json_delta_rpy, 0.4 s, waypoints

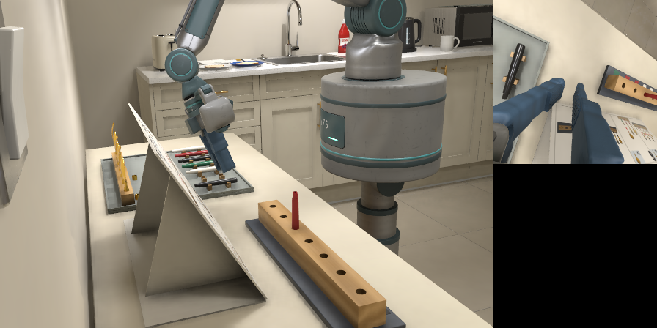R 512 163 99, -30 27 -91, -5 95 30, 19. Base. Camera 785 1216 444, -28 -91 -30, -95 30 -4

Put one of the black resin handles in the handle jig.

{"arm": {"position": {"x": 36.6, "y": -115.8, "z": -30.6}, "rotation": {"roll": 4.3, "pitch": 11.5, "yaw": 1.5}}, "base": {"forward": 0.1, "left": -0.2, "turn_left": 0.0}}
